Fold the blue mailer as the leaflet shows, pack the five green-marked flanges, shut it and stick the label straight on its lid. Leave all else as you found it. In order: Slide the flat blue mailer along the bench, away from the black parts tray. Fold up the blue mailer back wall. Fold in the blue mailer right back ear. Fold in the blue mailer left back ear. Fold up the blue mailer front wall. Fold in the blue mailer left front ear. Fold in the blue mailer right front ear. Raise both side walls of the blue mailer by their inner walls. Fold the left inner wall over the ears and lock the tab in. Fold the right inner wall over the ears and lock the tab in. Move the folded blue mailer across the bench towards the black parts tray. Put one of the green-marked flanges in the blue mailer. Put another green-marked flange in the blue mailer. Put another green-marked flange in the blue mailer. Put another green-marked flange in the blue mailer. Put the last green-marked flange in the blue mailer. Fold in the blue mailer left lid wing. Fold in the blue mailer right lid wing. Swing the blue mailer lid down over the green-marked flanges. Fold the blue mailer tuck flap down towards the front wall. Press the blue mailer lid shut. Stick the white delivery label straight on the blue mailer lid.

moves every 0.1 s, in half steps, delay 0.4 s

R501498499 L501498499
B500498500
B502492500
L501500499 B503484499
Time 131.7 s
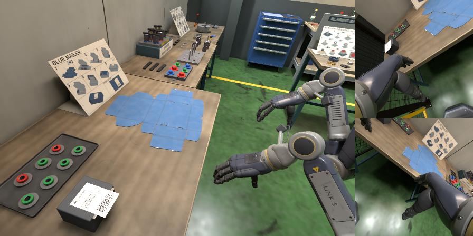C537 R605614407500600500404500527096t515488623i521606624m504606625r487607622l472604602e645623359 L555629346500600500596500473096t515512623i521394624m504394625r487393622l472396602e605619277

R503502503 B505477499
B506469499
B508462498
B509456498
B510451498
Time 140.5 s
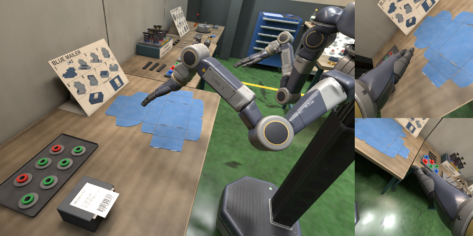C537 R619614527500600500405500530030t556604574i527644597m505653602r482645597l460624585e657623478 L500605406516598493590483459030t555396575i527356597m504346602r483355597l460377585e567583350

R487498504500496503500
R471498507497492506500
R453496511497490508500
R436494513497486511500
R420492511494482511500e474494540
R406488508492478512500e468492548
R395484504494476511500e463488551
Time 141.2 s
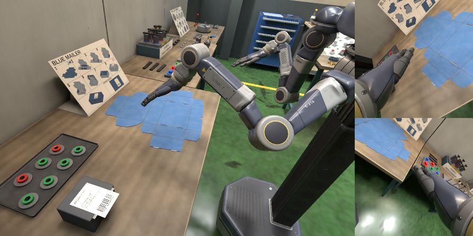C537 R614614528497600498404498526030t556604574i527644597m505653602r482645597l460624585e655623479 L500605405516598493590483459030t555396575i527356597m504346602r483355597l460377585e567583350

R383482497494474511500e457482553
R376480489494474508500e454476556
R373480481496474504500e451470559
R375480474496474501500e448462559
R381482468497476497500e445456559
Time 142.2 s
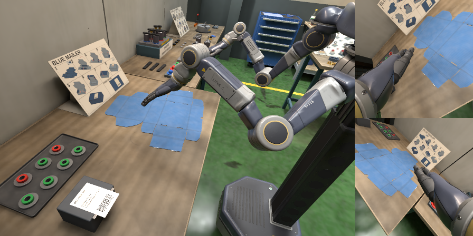C537 R554607523494598484402491484030t556604574i527644597m505653602r482645597l460624585e633611507 L500605406516598493590483459030t555396575i527356597m504346602r482355597l460377585e567583350

R440502506510504488500e460434534
R450500516512508489500e465436527
R461498525512508492500e471440521
R469496528513510493500e475446517
R476494530512510495500e480452513
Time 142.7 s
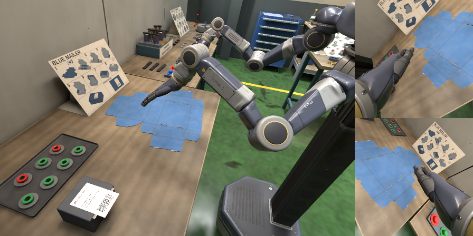C537 R530607519510599491403507477030t556604574i527644597m505653602r482645597l460624585e617591522 L500605406516598493590483459030t555396575i527356597m504346602r482355597l460377585e567583350

R483494529510510496500e483462508
R489492524507508499500e486470505
R494494517504506499500e491478502
R497496508
R501498501
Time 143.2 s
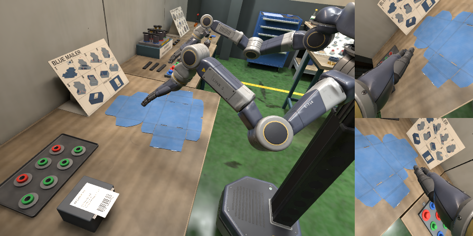C537 R522606527516599499402516486030t556604574i527644597m505653602r482645597l460624585e611579526 L500605406516598493590483459030t555396575i527356597m504346602r482355597l460377585e567583350

hold
hold
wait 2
R504498499
hold
R504498499
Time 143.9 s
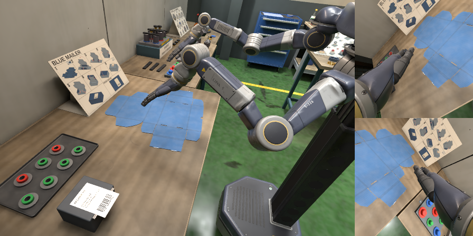C537 R520605530517598501402518490030t556604574i527644597m505653602r482645597l460624585e610574527 L500605406516598493590483459030t555396575i527356597m504346602r482355597l460377585e567583350

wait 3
R503504500 L503504500
R503514500e497512500 L503514500e497514503
R504524499e497526500 L504524499e497526503
R503534500e496536498 L501534499e497536503
R501544499e497542497 L501544499e500542503
R501554499e499546496 L503554500e503548503
R503548500e497542497 L503548500e500544503
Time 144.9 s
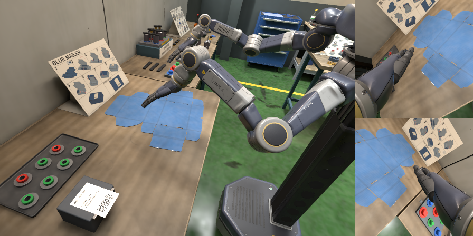C537 R520608530517598501402518490030t556604574i527644597m505653602r482645597l460624585e610576527 L500608406516598493590483459030t555396575i527356597m504346602r482355597l460377585e567584350

R504540499e497540497 L501540499e497540503
R504536499e496538498 L501538499e497540503
R503538500e496538498 L503540500e497540503
R503540500e496540498 L503540500e497540503
R501544499e497542497 L503542500e500542503
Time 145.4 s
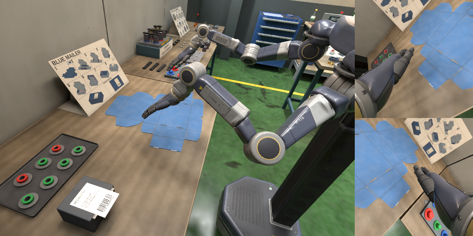C537 R520621530518598501402518490030t556604574i527644597m505653602r482645597l460624585e610588527 L500621406516598493590483459030t555396575i527356597m504346602r483355597l460377585e568596350

R501540499e497538497 L503538500e498540504
R501536499e496536498 L503536500e497538503
R503538500e496540498 L501538499e497540503
R503542500e497542497 L503544497e499542501
R503542500e497540497 L501542499e500542503
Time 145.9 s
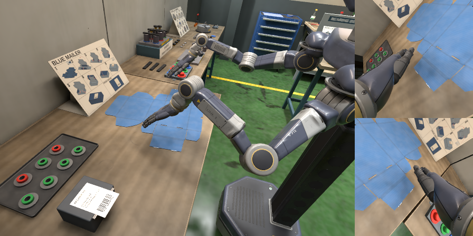C537 R520633530518598501402518490030t556604574i527644597m505653602r482645597l460624585e610599527 L500632406516598493590483459030t555396575i527356597m504346602r482355597l460377585e568608350

R503540497e497538497 L503540500e498540504
R503536497e497536500 L503536500e497536503
R503526500e494532500 L503528500e494532503
R503514500e494522500 L501516499e494522503
hold
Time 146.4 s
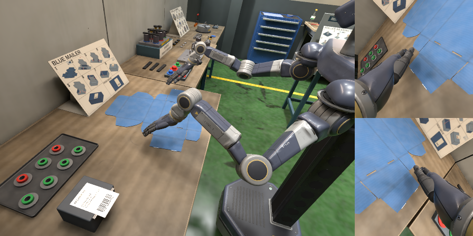C537 R520644530518598501402518490030t556604574i527644597m505653602r482645597l460624585e610611527 L500644405516598493590483459030t555396575i527356597m504346602r482355597l460377585e568620350

hold
R503500500
hold
hold
R503508500 L503506500
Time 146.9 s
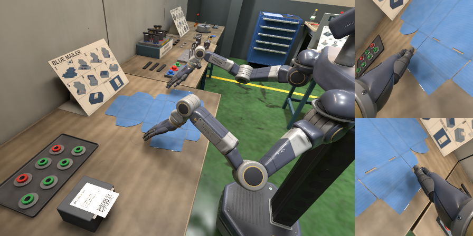C537 R520649530518598501402518490030t556604574i527644597m505653602r482645597l460624585e610618527 L500649405516598493590482459030t555396575i527356597m504346602r483355597l460377585e567627350

R506516500501500501500 L504512502
R510526502 L507516502
R513530502 L510520502500498500500
R523524495 L513522499
R534514490500502500500 L517520498
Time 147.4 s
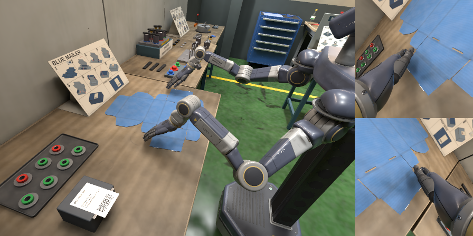C537 R520650530517598501402517490030t556604574i527644597m505653602r482645597l460624585e610618527 L500650406516598493590482459030t555396575i527356597m504346602r482355597l460377585e567627350

R547506486 L524516494499502501500
R557502482500504500500 L532510490499504501500
R563502480500506500500m500499501 L542504486500504500500
R564502481 L547500484501504499500m501501501
R564500481500504497500e541526506 L550500484501506499500m501502502
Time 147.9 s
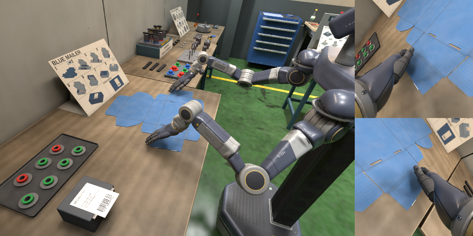C537 R526656529517599502402517491030t556604574i527644597m505654601r482645597l460624585e615625528 L503656406516598493590482460030t555396575i527356597m504346602r483355597l460377585e570631350

R563500480500504497500m500499500e539524504 L550500484499506499500e525514480
R563500480499504499500e540526499 L549500485499506499500e525512480
R563500480499504499500m500498501 L549500485499506499500m501502502
R564498481500506497500m500498502 L550500484499506499500
R563500480m500500501 L549500482500506497500
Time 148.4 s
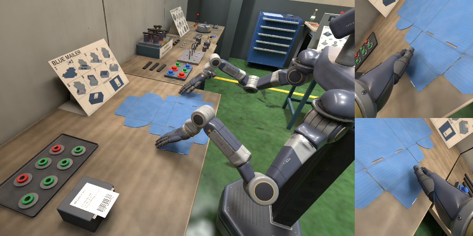C537 R543656524516599502401516496030t556604574i527644597m504655601r482645597l460624585e628635530 L515656402515599493588483456030t555396575i527356597m504346601r483355597l460377585e577637345

R563500480499504499500m500501500 L549500482m500502503
R562500481499504499500m500499501 L549500482499504499500
R560500483499504499500m501497503 L543500485500506500500
R554500482499504499500m501497504 L537500487
R540500487e523510492 L527500491499502499500
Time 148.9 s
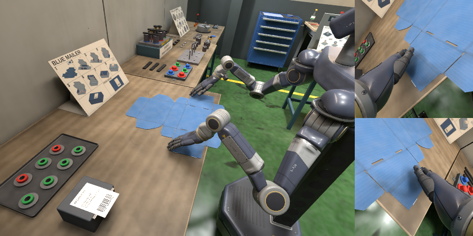C537 R560657519517599501401517500031t556604574i527644597m504655600r482645597l460624585e640644528 L528656397515599492586483451030t555396575i527356597m505346601r482355597l460377585e586642341

R526500493500502497500 L517500495499502499500
R513500496m500497503 L509502498m500502502
R506500497m500498503
Rm500497503 L501500499
hold
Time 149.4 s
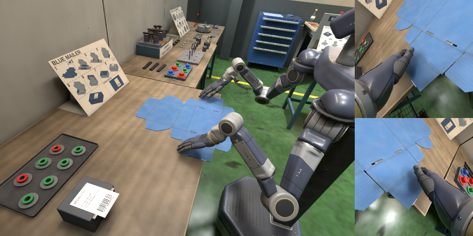C537 R574656514517599500401517503030t556604574i527644597m505654601r482645597l460624585e650650523 L537656394514599491584484448030t555396575i527356597m505346602r483355597l460377585e594647339

R500500500m500499501 L501498499
R497496503m500497503 L500488500499502499500e486486491
R493492504500498500500 L500476503500504500500
R486490505500496503500 L501470507506512503500
R478490509500492503500m500500499 L505472509510522507500m500499499
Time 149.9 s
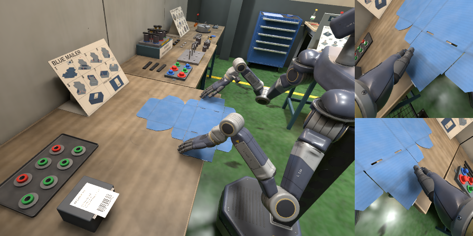C537 R575656514517599500402517504030t556604574i527644597m504654602r482645597l460624585e650650523 L538656394514599491584483448030t555396575i527356597m504346602r483355597l460377585e595647339

R471490513498488504500m500502498 L512486510512534513500m500498498
R464494517498484507500 L518500513516542515500
R460500521497480511500 L519508515516544515500
R458508522495476513500 L519510515516544515500
R457512524497474511500 L519512515516546515500
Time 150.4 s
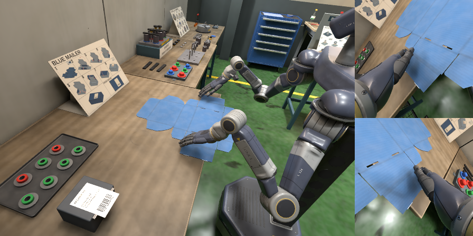C537 R570654516516599500401516499029t556604574i527644597m505651604r482645597l460624585e648648525 L538650396509599494577489437029t555396575i527356597m504348603r482355597l460377585e592644337

R455512525498472513500 L519512515518546516500
R455512525497472514500 L518512513518546516500e528516507
R457514524497474514500 L519512512516546515500
R457514524497474514500 L519512512516546515500
R457514524495472513500 L518514513516544515500
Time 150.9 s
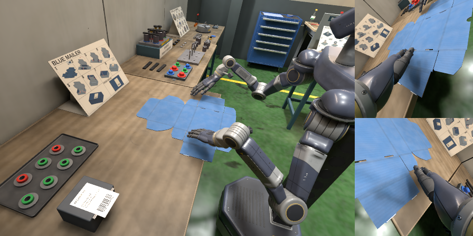C537 R557656523505600499404505474030t556604574i527644597m505653602r482645597l460624585e643645528 L543653401494599511539512409030t555396575i527356597m504346602r482355597l460377585e605653340

R459512524497474511500 L516516515515544516500
R462512521497476511500 L516518518515542519500
R468510519497480511500 L515528525515534522500
R475506515498484510500 L513536532513524523500
R483504511500488506500 L509534530508514520500
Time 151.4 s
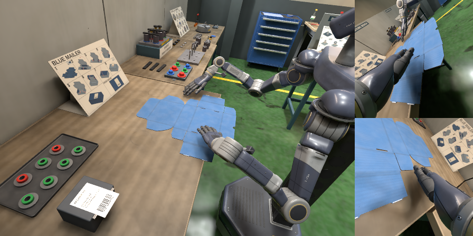C537 R545660529495600495412494452030t556604574i527644597m505653602r482645597l460624585e638641530 L547656405488595528499528404030t555396575i527356597m504346602r482355597l460377585e609655342

R490502507500494503500 L508528523504506516500
R496500501 L504516513502500509500
hold
hold
R501498499500498500500
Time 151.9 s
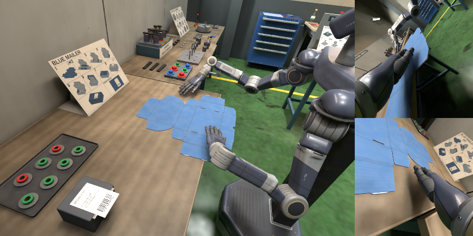C537 R537662533489599492422486439030t556604574i527644597m505653602r482645597l460624585e631636531 L549664413479588542470535411030t555396575i527356597m504346602r482355597l460377585e613659348

hold
hold
hold
hold
L503500497
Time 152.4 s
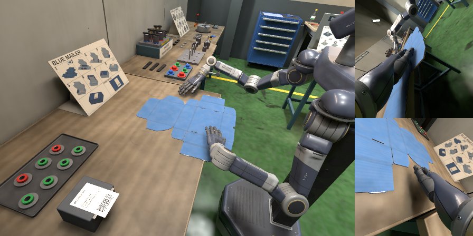C537 R536662533489599492422486439030t556604574i527644597m505653602r482645597l460624585e630636531 L549666414476587543470535411030t555396575i527356597m504346602r482355597l460377585e616661350

L502502496
Le498496491
hold
L501498499
hold
R503500500 L500502500503500506500
L497510500504500513500
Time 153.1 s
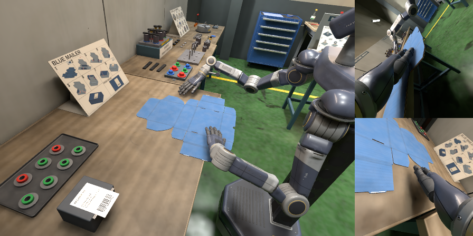C537 R536662533489599491422486439030t556604574i527644597m505653602r482645597l460624585e630635531 L549666414477587542470535411030t555396575i527356597m504346602r482355597l460377585e616661350

L497518500505500517500
R501498499 L496520498505500520500
R498498491 L496514498505500517500
R491500478499496501500e496496498 L499506499
R480504458497490506500
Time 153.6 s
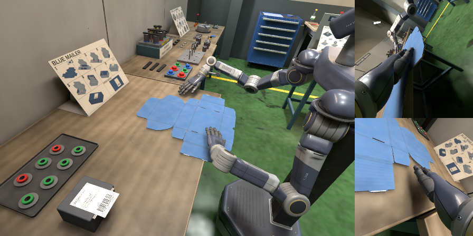C537 R537662533489599492422486439030t556604574i527644597m505653602r482645597l460624585e630636531 L548667414471585544468535412029t555396574i527356597m504346602r482355597l460377585e618661351

R470506438495484507500
R464508422493480507500 Li501501501
R460508415491478508500 Li501501502
R460508415491480508500
R461508419491480508500t501500500
